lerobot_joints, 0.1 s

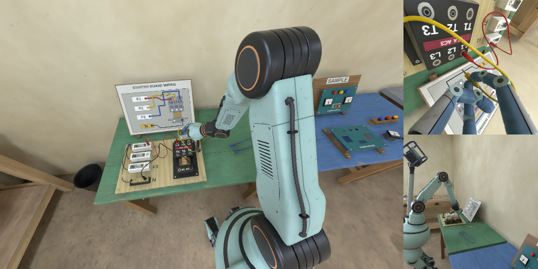R joints 3 28 128 -63 -46 14, 492 134 135, 54 61 -58, 34 48 81, 16, tips 0 29 102, 11 1 143, -9 0 142. Torso joints 277. Base. Head -20 53. Camera 42 185 718, 56 -20 -80, -34 -94 0
{"j1.pos": 2.8, "j2.pos": 28.1, "j3.pos": 127.9, "j4.pos": -62.8, "j5.pos": -45.6, "j6.pos": 14.4, "grip.pos": 12, "thumb_x.pos": 0.0, "thumb_y.pos": 28.5, "thumb_z.pos": 102.1, "index_x.pos": 11.3, "index_y.pos": 1.4, "index_z.pos": 143.5, "middle_x.pos": -8.8, "middle_y.pos": -0.1, "middle_z.pos": 142.4, "t1.pos": 276.5, "forward.pos": 0.0, "left.pos": 0.0, "turn_left.pos": 0.0, "pan.pos": -19.8, "tilt.pos": 53.1}

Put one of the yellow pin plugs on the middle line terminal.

{"j1.pos": 2.7, "j2.pos": 28.1, "j3.pos": 128.0, "j4.pos": -62.8, "j5.pos": -45.6, "j6.pos": 14.4, "grip.pos": 1, "thumb_x.pos": 0.0, "thumb_y.pos": 28.4, "thumb_z.pos": 102.2, "index_x.pos": -2.2, "index_y.pos": 0.3, "index_z.pos": 136.9, "middle_x.pos": 4.8, "middle_y.pos": -0.5, "middle_z.pos": 135.6, "t1.pos": 276.5, "forward.pos": 0.0, "left.pos": 0.0, "turn_left.pos": 0.0, "pan.pos": -19.8, "tilt.pos": 53.1}
